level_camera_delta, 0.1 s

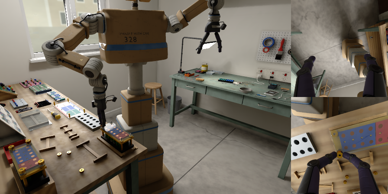R -226 476 836, 0 100 0, 46 0 -89, 12, tips 0 -14 145, 0 15 146. L 355 129 1030, 0 100 0, -91 0 -41, 126, tips 0 75 146, 0 -74 147. Base. Camera 1371, 0 36 93, 100 0 0

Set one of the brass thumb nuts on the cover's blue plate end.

R499500501499501500502t500498500i500502500 L500500500 B500500500
